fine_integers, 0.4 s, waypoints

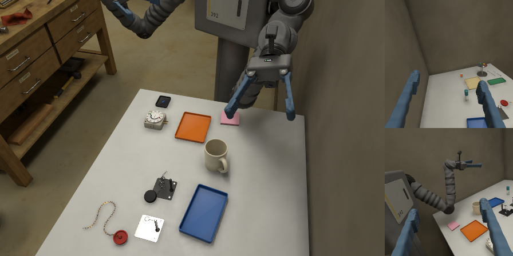R 319 -229 381, 6 100 -7, 99 -7 -9, 124. L 613 378 403, 94 27 -18, 21 -92 -32, 118. Camera 1052 516 806, -56 -40 -72, -58 81 0
31872,-22937,38127,-13496,-11554,-11514,12400,61290,37773,40266,-21521,534,-17134,11801

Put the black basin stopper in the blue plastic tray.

31879,-22945,38126,-13500,-11550,-11520,12400,65193,28006,29332,-25596,1841,-13894,9834
